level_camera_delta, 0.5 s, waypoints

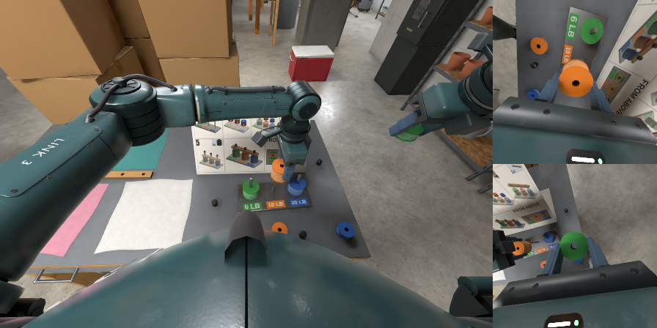R 336 254 302, 0 90 43, 100 0 0, 44. L 106 416 331, -1 100 -1, -11 1 99, 52. Base. Head 0 50. Camera 1389, 0 77 64, 100 0 0

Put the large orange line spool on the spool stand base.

R500500500500500500495 L518499519501500500495 E500499
